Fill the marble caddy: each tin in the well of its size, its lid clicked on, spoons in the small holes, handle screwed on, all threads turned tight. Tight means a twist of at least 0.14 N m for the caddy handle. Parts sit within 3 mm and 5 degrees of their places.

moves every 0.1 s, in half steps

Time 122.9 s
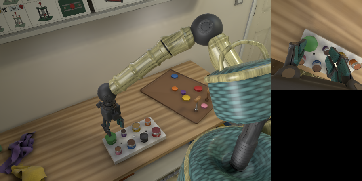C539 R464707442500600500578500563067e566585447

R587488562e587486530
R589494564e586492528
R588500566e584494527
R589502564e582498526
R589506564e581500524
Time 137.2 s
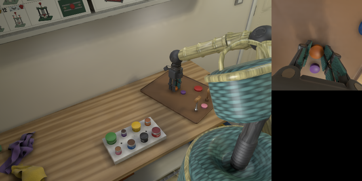C539 R555728543500600500578500563039e638615477

R484446472e506468483
R469444446e497456478
R454452426501500498500e488454477
R445462415e481456479
R445472411e477460480
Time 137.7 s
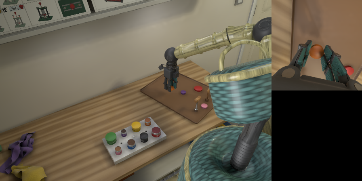C539 R544715526500600501578499563039e637604471

R445478409e475462481
R443482408e470466482
R441484408e466466483
R442488406e461468483
R441490408e457470482
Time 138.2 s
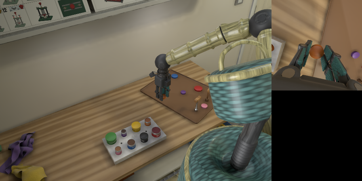C539 R528711500500600501578499563039e627593466

R441492408e453472483
R442494406e451472482
R442496406e447474481
R443500408e443478482
R446504413e443482482
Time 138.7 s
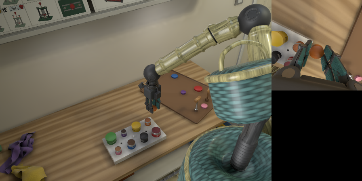C539 R512710475501600501578499563039e612585460

R449506418e444484484
R463510440
R478512464
R492510485
hold
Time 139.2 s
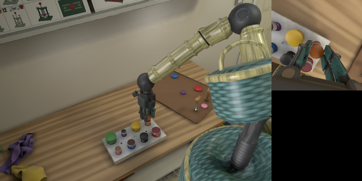C539 R505712463500600501578499563039e601583457

hold
R498498499
hold
hold
R500508500
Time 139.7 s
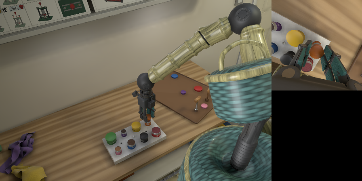C539 R505712463500600501578500563039e601583457

R501518498
R501522498
R500520500
R500518500
R500520500
